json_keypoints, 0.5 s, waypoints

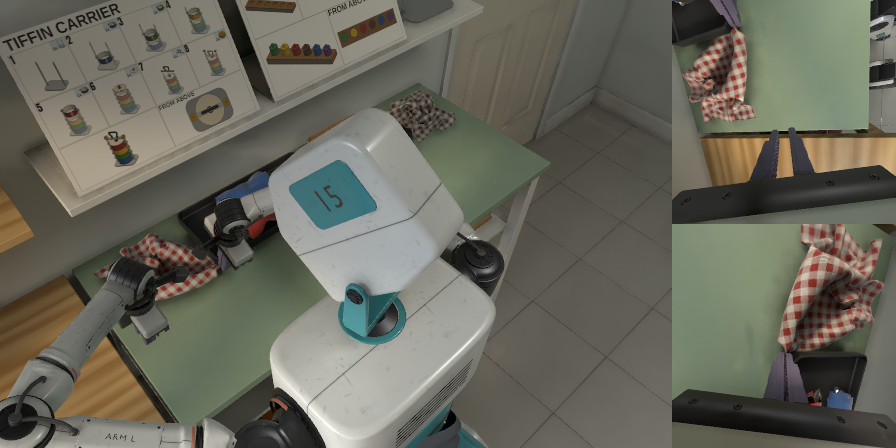R 584 -35 818, 34 -2 -94, 94 -5 34, 2. L 484 221 901, 26 0 -97, -97 1 -26, 18. Base. Camera -252 377 1942, 49 -46 -74, -68 -73 0
{"right": {"points": [543.3, -32.9, 930.7, 573.7, -34.8, 814.1, 594.6, -36.0, 821.7]}, "left": {"points": [452.7, 221.3, 1017.1, 465.4, 221.3, 896.2, 502.4, 221.0, 906.1]}, "base": [0.0, 0.0, 0.000]}

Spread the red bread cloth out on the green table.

{"right": {"points": [543.7, -17.4, 930.7, 575.3, -18.7, 814.5, 594.1, -19.3, 821.3]}, "left": {"points": [446.2, 233.8, 1017.4, 459.0, 234.0, 896.5, 496.0, 234.8, 906.5]}, "base": [0.0, 0.0, -0.007]}
